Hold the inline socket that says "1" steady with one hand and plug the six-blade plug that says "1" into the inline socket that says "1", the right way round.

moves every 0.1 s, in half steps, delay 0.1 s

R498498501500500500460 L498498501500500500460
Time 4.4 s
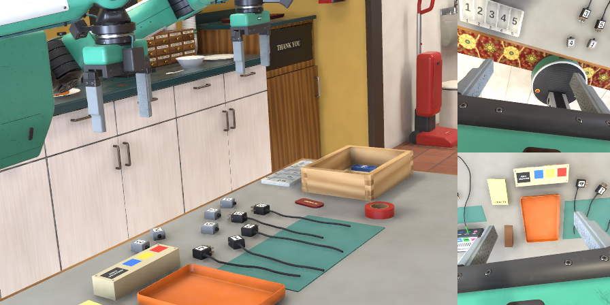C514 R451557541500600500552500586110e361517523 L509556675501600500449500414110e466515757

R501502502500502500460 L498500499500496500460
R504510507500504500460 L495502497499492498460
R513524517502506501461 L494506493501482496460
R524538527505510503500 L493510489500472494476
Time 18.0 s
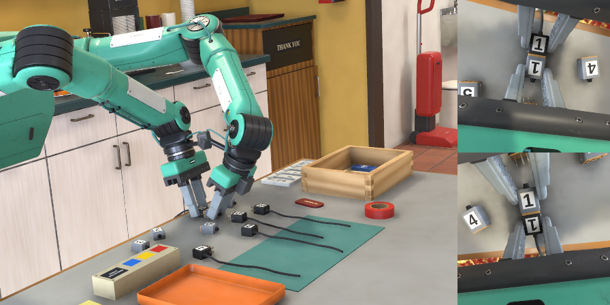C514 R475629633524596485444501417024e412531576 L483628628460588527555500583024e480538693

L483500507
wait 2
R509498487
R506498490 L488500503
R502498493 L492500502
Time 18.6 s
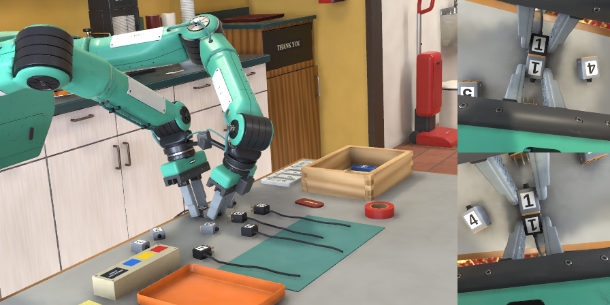C514 R474629633524596485444501417024e412531576 L483628628460588527555500583024e480538693

R497500497 L496500499
R494498500 L498500499
R494498502 L499500498
hold
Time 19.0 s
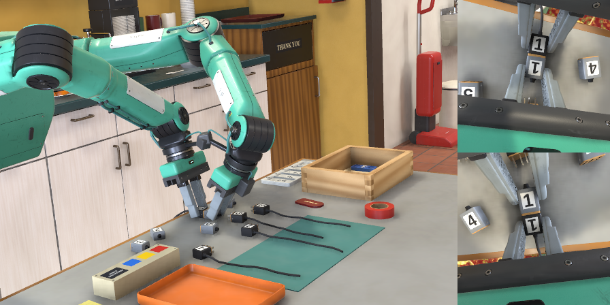C514 R474629633525595484444501417024e412531576 L482629627458586528555500583024e480540692

hold
R496498501 L500498500
R498498501500500500516 L498498501499500498516
hold
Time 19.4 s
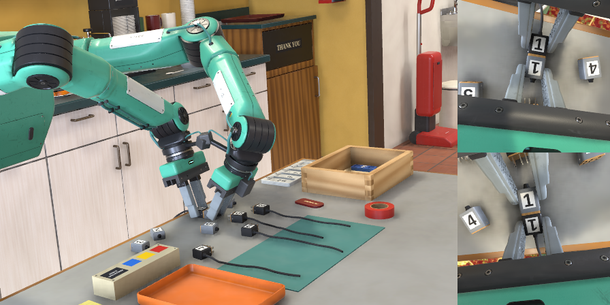C514 R474629633525595484444501417024e412531577 L482629627458586528555500583024e480540692

L498498501
R498498499
R498496499 L498496499
R496484499 L499484498
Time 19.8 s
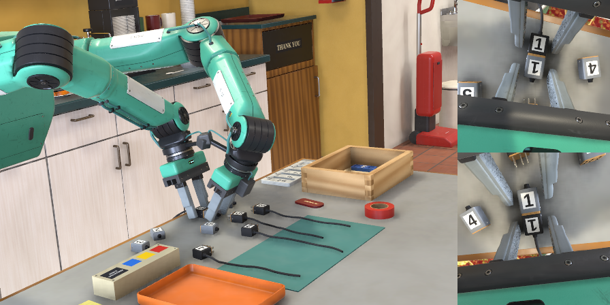C514 R474629633525595484444501417040e412531577 L482629628458587528555500583040e480539692

R492466502 L505468495
R489440505 L510442491
R486418508 L515422488
R484406508 L519412487e490462492
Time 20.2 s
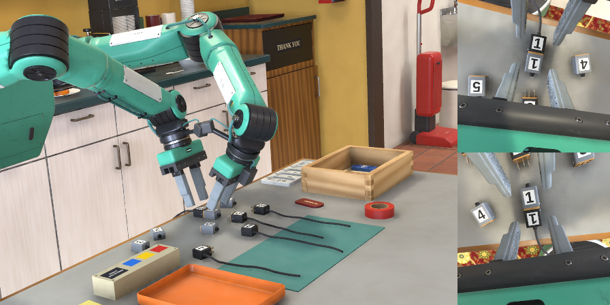C514 R473618634525595484444501417040e410524575 L485618626459587528555500583040e479534693

R485410506 L519414487e490466484
R489430505 L513432488
R492456502 L506458492
R496478501 L503480497
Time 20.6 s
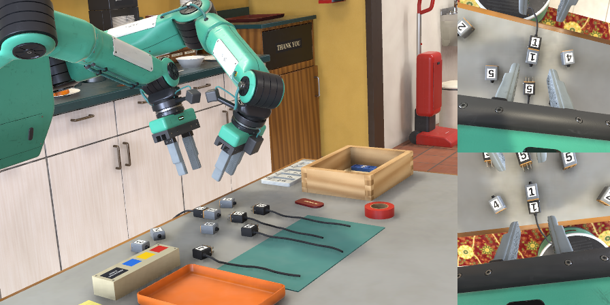C514 R471604635525595484444501417040e407517574 L488605624459587528555500583040e478529691

hold
hold
hold
L496498499
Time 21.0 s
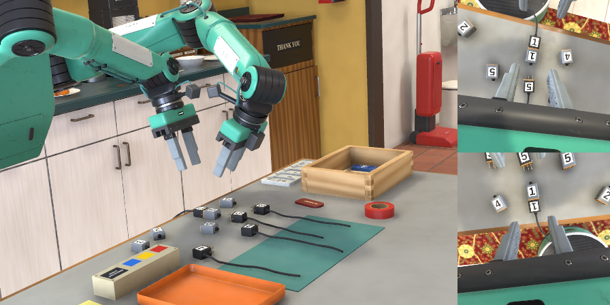C514 R471602635525595484444501417040e406515574 L489603624458587528555500583040e477528691

hold
L496498499
hold
L496498499
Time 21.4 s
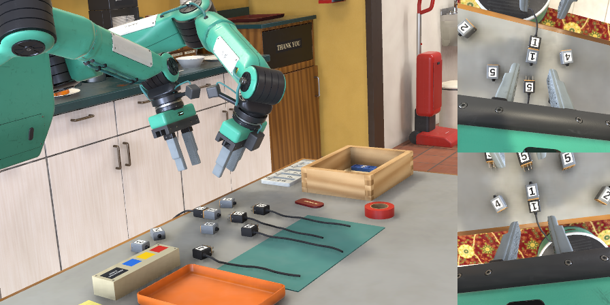C514 R471603635525595484444501417040e406515574 L489603623458587528555500583040e477528691

hold
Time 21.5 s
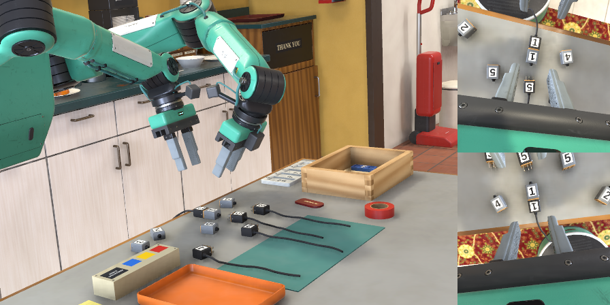C514 R471603635525595484444501417040e406515574 L488603623458587528555500583040e477528691

L498498499
hold
hold
hold
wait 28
done
